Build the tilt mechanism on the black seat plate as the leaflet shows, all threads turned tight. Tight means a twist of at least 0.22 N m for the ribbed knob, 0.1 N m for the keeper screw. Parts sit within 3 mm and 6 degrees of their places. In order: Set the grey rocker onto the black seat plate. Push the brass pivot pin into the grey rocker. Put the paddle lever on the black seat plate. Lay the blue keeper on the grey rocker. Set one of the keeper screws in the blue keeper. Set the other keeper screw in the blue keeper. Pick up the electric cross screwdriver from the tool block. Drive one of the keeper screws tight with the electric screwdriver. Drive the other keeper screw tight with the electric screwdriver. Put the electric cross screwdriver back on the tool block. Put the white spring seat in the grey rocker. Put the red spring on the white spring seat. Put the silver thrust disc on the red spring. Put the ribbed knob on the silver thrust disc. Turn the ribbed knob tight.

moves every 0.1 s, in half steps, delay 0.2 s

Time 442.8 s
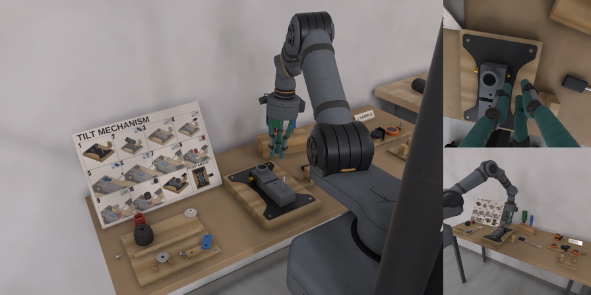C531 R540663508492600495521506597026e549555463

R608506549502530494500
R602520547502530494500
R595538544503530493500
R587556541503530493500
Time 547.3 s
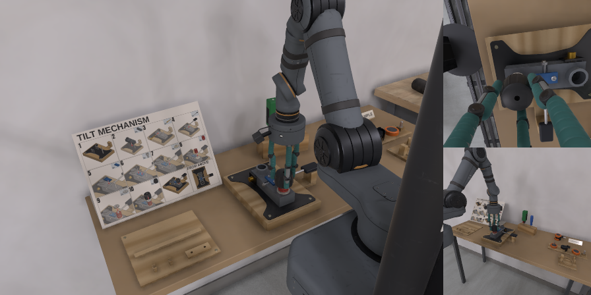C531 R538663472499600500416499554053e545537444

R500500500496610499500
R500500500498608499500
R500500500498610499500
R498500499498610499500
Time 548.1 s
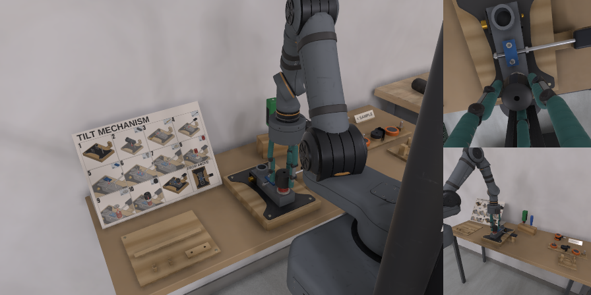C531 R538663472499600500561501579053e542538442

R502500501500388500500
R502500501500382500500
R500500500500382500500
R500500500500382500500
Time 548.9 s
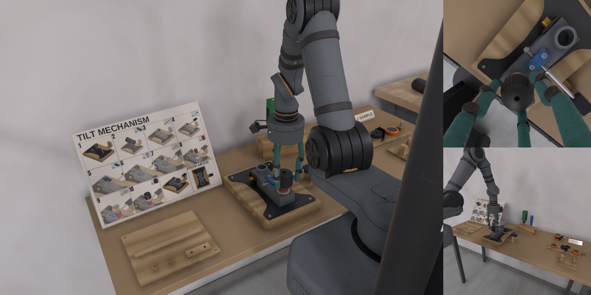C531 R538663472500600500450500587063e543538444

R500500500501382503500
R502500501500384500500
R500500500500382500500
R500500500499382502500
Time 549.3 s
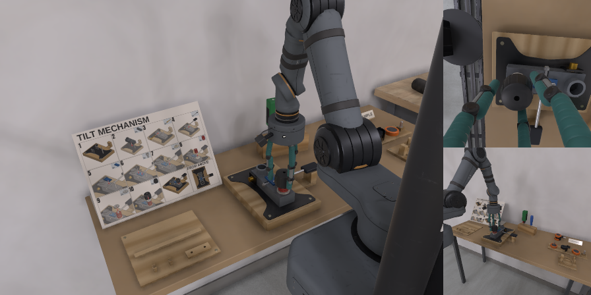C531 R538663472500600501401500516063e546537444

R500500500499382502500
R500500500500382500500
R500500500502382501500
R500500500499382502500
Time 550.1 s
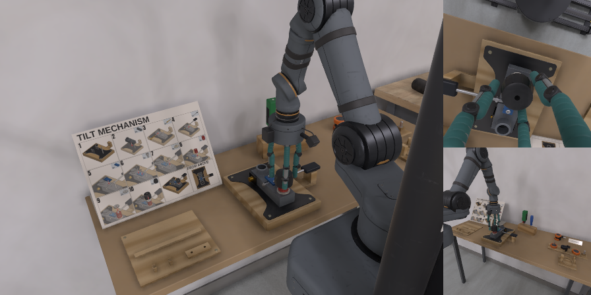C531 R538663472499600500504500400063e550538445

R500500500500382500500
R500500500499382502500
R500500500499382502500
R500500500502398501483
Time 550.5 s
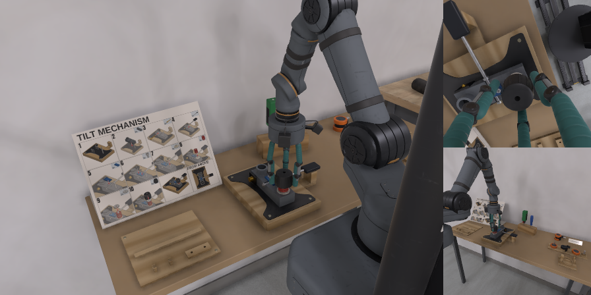C531 R538663472500600500579500439063e552538445

R500500500500480500500
R500500500500568500500
R500500500500612500500
R500502500500620500500
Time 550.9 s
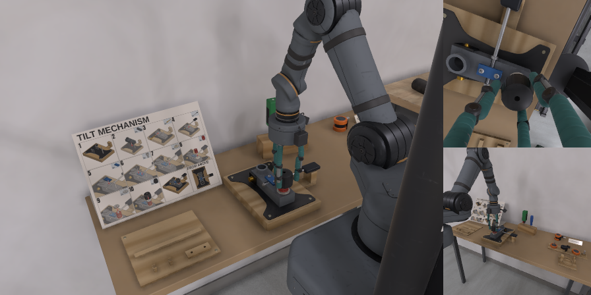C531 R538663472499600500600501494056e553539445

R500502500498620499500
R500502500498618499500
R500502500498618499500
R500502500498618499500
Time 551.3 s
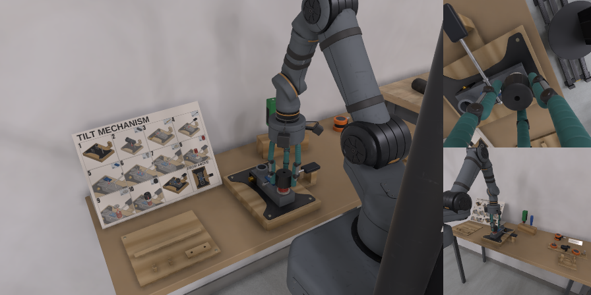C531 R538663472499600500561501420055e552538445

R500502500498618499500
R500502500497618501500
R500502500497618501500
R500502500498618499500
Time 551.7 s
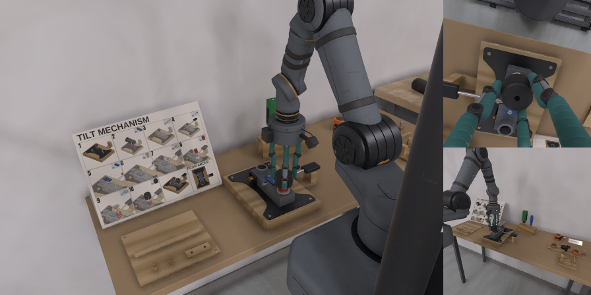C531 R538663472499600501477501403055e549537445

R500502500498620499500
R500502500498620499500
R500502500498618499500
R500502500498618499500
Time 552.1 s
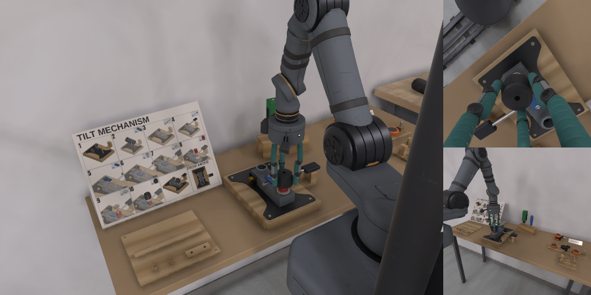C531 R538663472500600501410500457055e547537445

R500502500498618499500
R500502500500616500500
R500502500500618500500
R500502500497618501500
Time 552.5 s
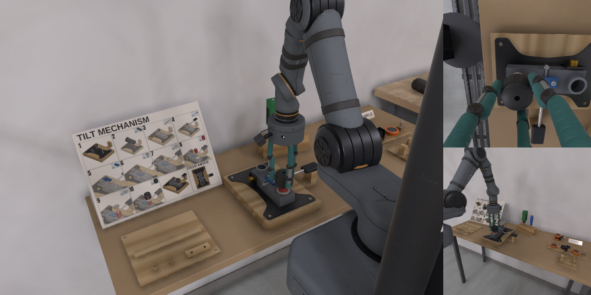C531 R538663472500600500409500542055e545537444

R500502500498618499500
R500502500498620499500
R500502500498618499500
R500502500498618499500
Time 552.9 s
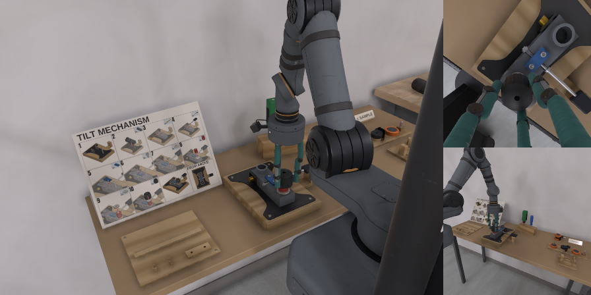C531 R538663472500600500475500597055e543538443

R500502500498618499500
R500502500498610499500
R500502500498570499500
hold
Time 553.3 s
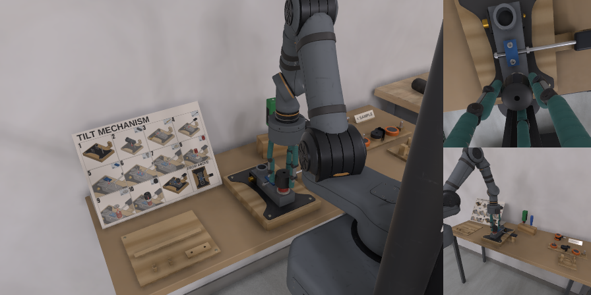C531 R538663472499600500559500581055e542538442

hold
hold
R500502500498454499510
R500502500500408500508
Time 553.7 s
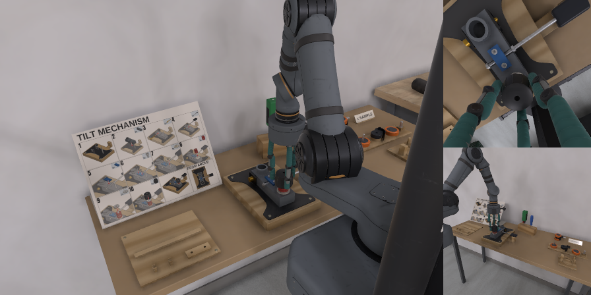C531 R538663472499600500581500559055e541539441

R500500500499390502500
R500498500499390502500
R500500500500390500500
R500500500500390500500
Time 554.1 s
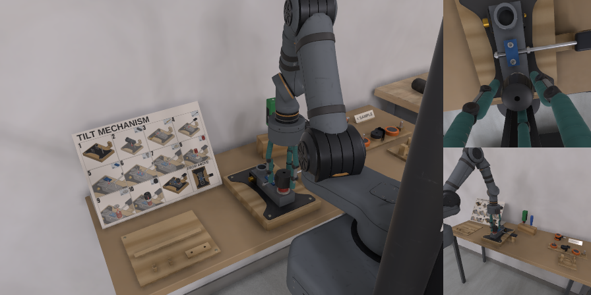C531 R538664472500600500540500592063e542538442

R500500500500390500500
R500500500501390503500
R500500500501390503500
R502500501500390500500
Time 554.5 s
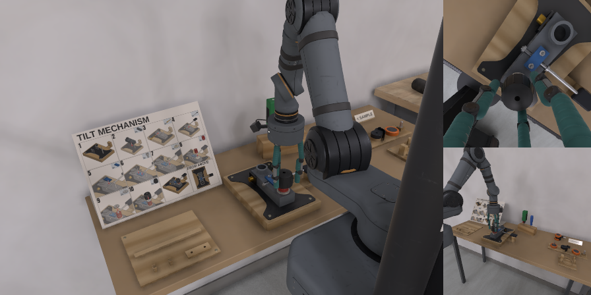C531 R538664472501600500459500591063e543538444

R500500500500390500500
R500500500499390502500
R500500500499390502500
R502500501500390500500
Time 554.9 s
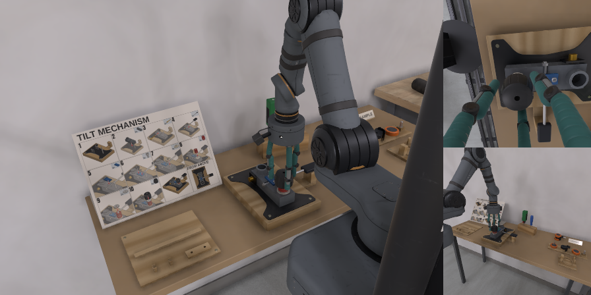C531 R538664472500600500405500532063e545537444

R500500500500390500500
R498500499499388502500
R500500500499390502500
R502500501499390502500
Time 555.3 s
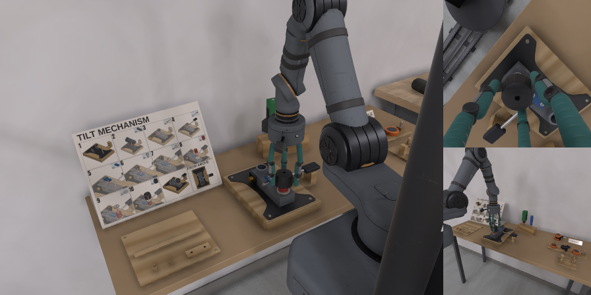C531 R538664472500600501412500452063e547537445

R500500500502390501500
R500502500502392501500
R500500500500390500500
R499500502500390500500
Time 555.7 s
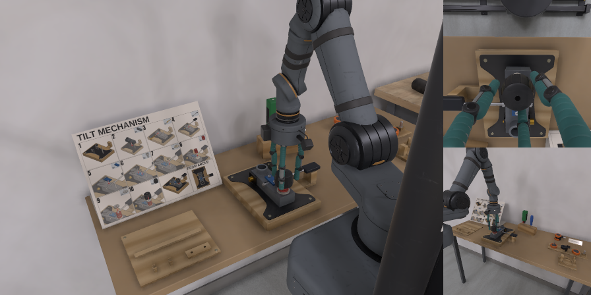C531 R538664472499600501476500403063e549537445

R500500500499390502500
R500500500499390502500
R500500500500390500500
R500500500500406500483
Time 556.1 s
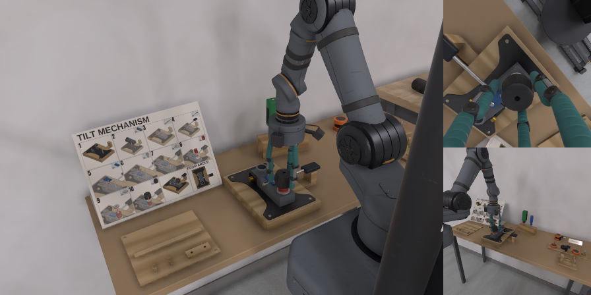C531 R538664472499600500555500417063e551538446

R500500500500484500500
R500500500500570500500
R500500500500612500500
R500500500500618500500
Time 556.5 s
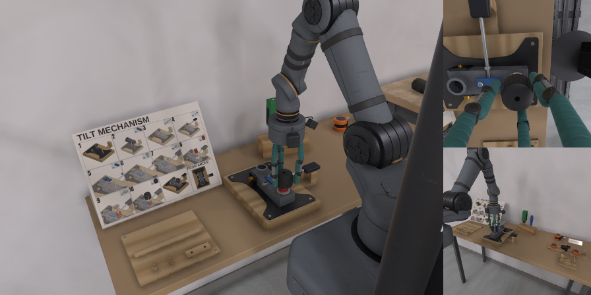C531 R538664472499600499590500457056e552539446

R500500500500618500500
R500500500498620499500
R500500500498620499500
R500500500498618499500
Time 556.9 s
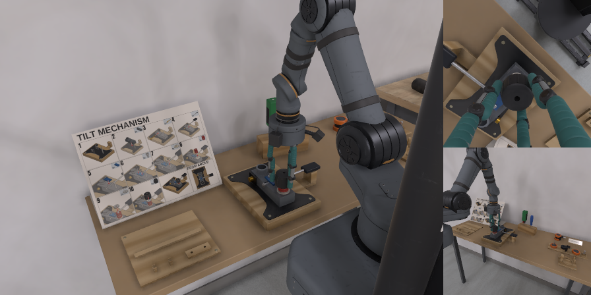C531 R538664472499600500527501404053e551538446

R500500500498618499500
R500500500498620499500
R500500500498618499500
R500500500498618499500
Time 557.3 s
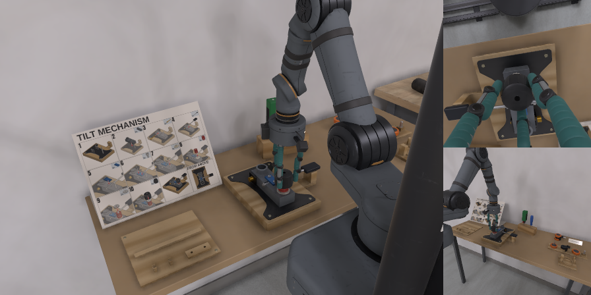C531 R538664472499600501442500419053e548537445

R500500500498618499500
R500500500498618499500
R500500500498620499500
R500500500498620499500
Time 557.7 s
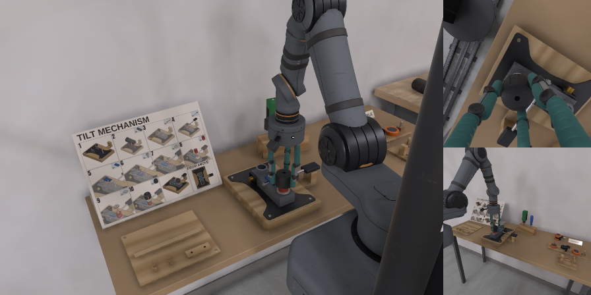C531 R538664472500600501400500493053e546537445

R500500500498618499500
R500500500498618499500
R500500500498618499500
R500500500498618499500
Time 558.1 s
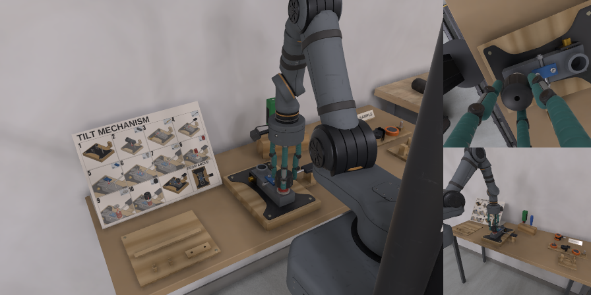C531 R538664472500600500432500573053e544538444

R500500500498618499500
R500500500498618499500
R500500500498618499500
R498500499498618499500
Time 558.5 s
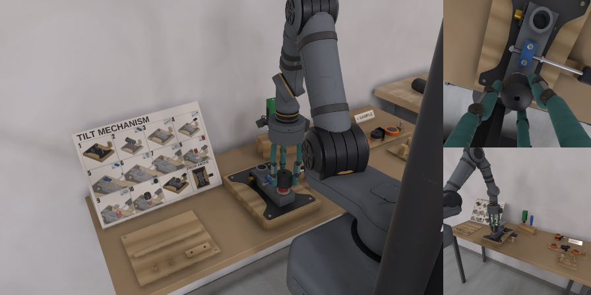C531 R538664472500600500513500599053e542538443

R498500499498618499500
R498500499498602499510
R498500499498522499500
R500500500498432499500
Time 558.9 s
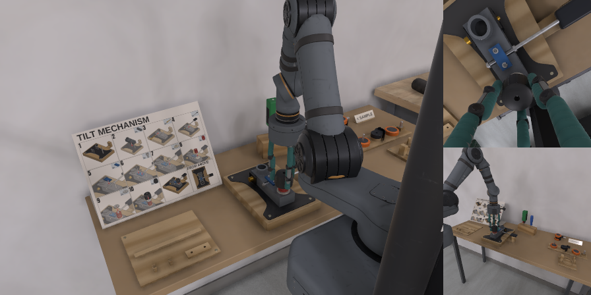C531 R538664472499600500585501553053e541539441

R502500501500388500500
R502500501499380502500
R500500500499382502500
R500502500502382501500
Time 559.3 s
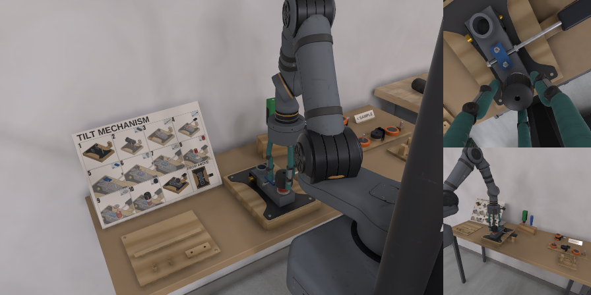C531 R538664472500600500569500573063e541539442

R500502500502382501500
R500500500499382502500
R500498500499382502500
R502500501499382502500
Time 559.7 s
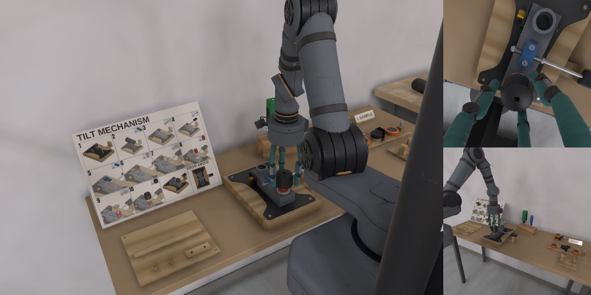C531 R538664472500600500487500599063e542538443

R500500500502380501500
R500500500502382501500
R500500500499382502500
R500500500499382502500
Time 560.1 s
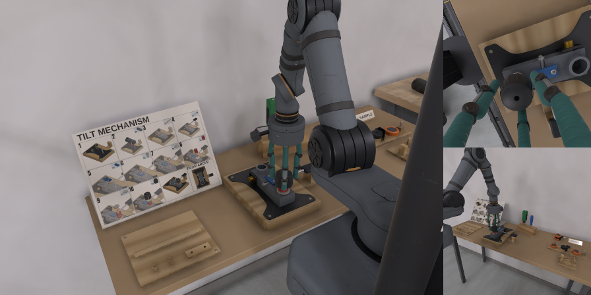C531 R538664472500600500415500552063e544538444

R500500500500384500500
R500500500500382500500
R500500500499382502500
R502500501499382502500
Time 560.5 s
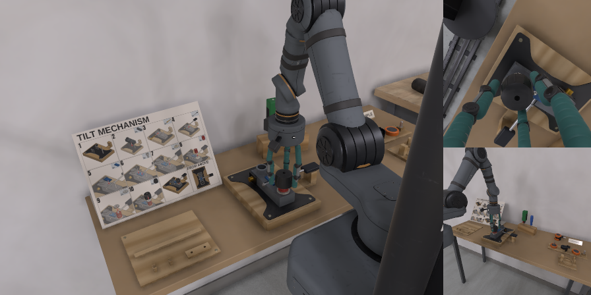C531 R538664472500600501406500467063e546537445

R502500501500382500500
R500500500502380501500
R498500499499380502500
R500500500499382502500
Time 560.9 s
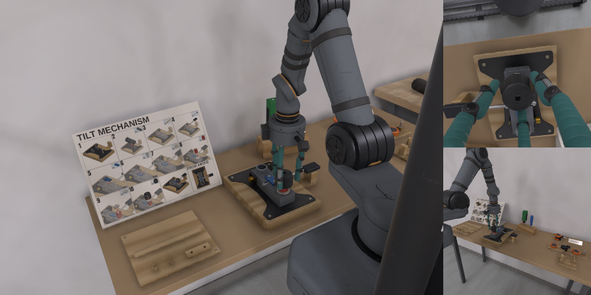C531 R538664472500600500465500406063e548538446

R500500500500382500500
R500500500502382501500
R500500500502382501500
R500500500499390502500
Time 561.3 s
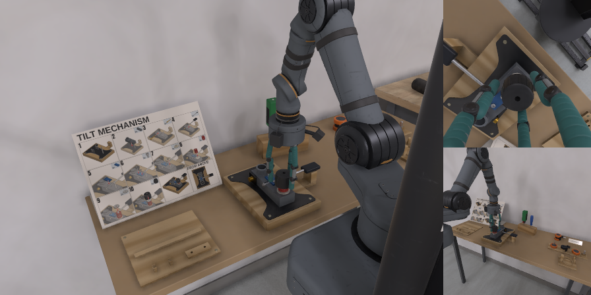C531 R538664472499600500551500414063e550538446

R500500500499432502500
R500500500500476500500
hold
R500500500500500500500
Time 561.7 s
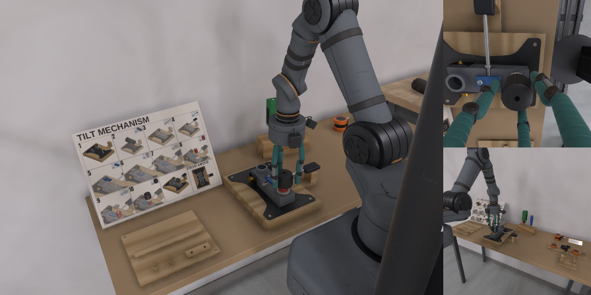C531 R538664472499600500596501471063e552539446

hold
hold
R500500500500546500483
R498500499498592499500
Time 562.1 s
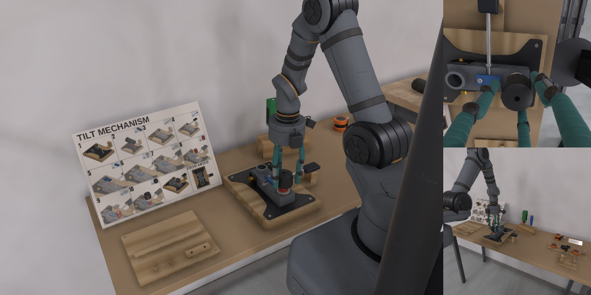C531 R538664472499600500596501472063e552539446

R498500499498612499500
R500500500500612500500
R500500500501610498500
R500500500498610499500
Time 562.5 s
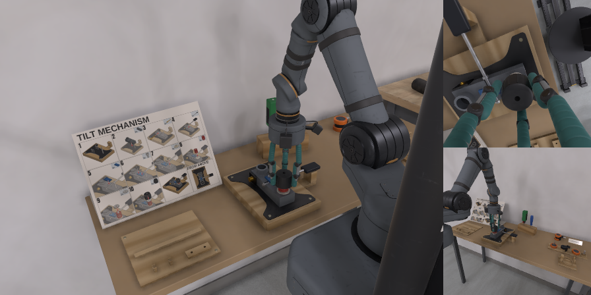C531 R538664472499600499568500427054e551538446

R500500500498612499492
R500500500500610500500
R500500500498610499500
R500500500498610499500
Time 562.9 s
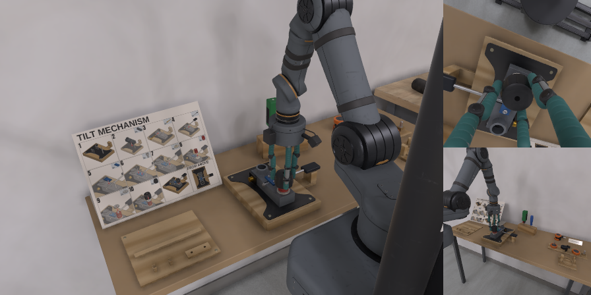C531 R538664472499600500492500400053e549538446

R500500500498610499500
R500500500498610499500
R500500500498610499500
R500500500498612499500
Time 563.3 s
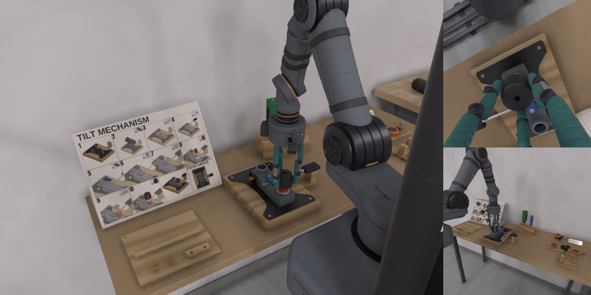C531 R538664472499600501421500439053e547537446

R500500500498612499500
R500500500498610499500
R500500500498610499500
R500500500498610499500
